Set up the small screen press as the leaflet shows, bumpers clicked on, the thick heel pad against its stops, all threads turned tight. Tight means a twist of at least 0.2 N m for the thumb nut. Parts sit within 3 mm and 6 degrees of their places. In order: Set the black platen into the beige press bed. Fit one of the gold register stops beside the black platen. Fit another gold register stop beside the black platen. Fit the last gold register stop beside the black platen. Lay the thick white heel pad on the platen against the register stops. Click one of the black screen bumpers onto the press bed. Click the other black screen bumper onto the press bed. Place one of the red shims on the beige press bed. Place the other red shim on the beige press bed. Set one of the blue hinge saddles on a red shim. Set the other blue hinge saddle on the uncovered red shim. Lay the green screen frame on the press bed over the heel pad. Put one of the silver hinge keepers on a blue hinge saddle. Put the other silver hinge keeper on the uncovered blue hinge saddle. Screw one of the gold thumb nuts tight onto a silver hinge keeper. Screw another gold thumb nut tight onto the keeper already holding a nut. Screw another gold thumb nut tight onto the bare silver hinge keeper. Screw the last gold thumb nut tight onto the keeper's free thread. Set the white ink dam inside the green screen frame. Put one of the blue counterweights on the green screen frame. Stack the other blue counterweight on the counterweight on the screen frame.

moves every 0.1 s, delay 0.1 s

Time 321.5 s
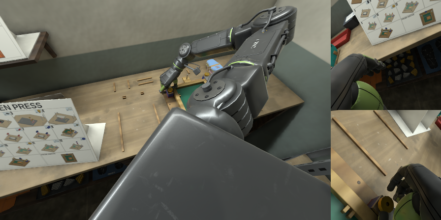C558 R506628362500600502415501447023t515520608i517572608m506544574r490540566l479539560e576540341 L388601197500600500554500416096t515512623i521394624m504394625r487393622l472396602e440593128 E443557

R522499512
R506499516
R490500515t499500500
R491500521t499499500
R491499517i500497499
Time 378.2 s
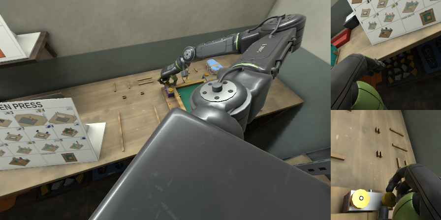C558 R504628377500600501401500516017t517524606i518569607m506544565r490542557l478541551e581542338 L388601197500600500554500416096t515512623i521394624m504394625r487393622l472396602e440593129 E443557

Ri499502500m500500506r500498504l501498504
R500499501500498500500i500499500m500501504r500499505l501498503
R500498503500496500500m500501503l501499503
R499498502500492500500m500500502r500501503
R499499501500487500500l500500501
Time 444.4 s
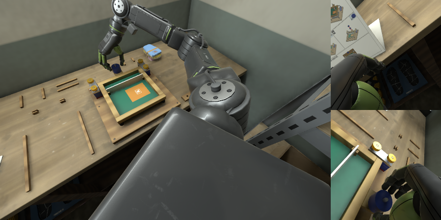C558 R442589371498600502417500444046t515517624i521578625m504578625r488577622l472580610e526563358 L388600198500600500554500416096t515512623i521394624m504394625r487393622l472396602e440593129 E443557

R514468493
R525468489
R534473484
R539477482
R539479482500500500500
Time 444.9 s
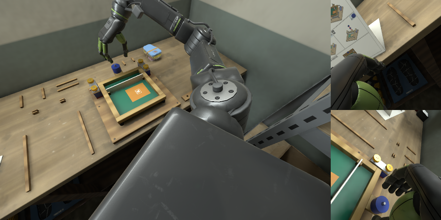C558 R452575367498600502417500444052t515513624i521580625m504580625r488581621l473583609e535558358 L388600198500600500554500416096t515512623i521394624m504394625r487393622l472396602e440593129 E443557

R537481483e539486493
R533485485e535485492
R524492489
R514499493
R506502497
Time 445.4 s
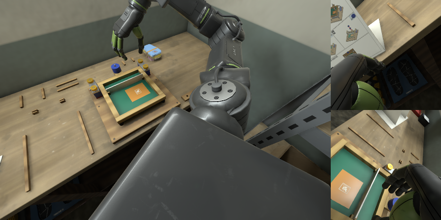C558 R470567359498600503417500444052t515513624i521580625m504580625r488581621l473583609e553551355 L388600198500600500554500416096t515512623i521394624m504394625r487393622l472396602e440593129 E443557

hold
hold
hold
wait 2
R501500500
hold
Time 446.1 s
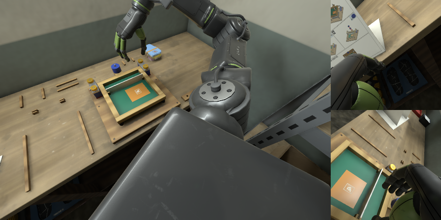C558 R472567358498600502417499444052t515513624i521580625m504580625r488581621l473583609e555550354 L388600198500600500554500416096t515512623i521394624m504394625r487393622l472396602e440593129 E443557

hold
hold
hold
hold
hold
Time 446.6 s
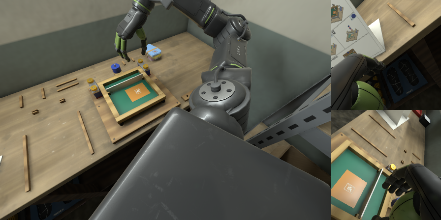C558 R472568358498600502417499444052t515513624i521580625m504580625r488581621l473583609e556550354 L388600198500600500554500416096t515512623i521394624m504394625r487393622l472396602e440593129 E443557

hold
hold
hold
hold
hold
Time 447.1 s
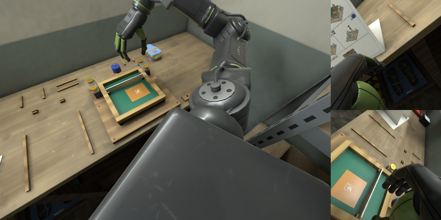C558 R472568358498600502417499444052t515513624i521580625m504580625r488581621l473583609e556550354 L388600198500600500554500416096t515512623i521394624m504394625r487393622l472396602e440593129 E443557

done
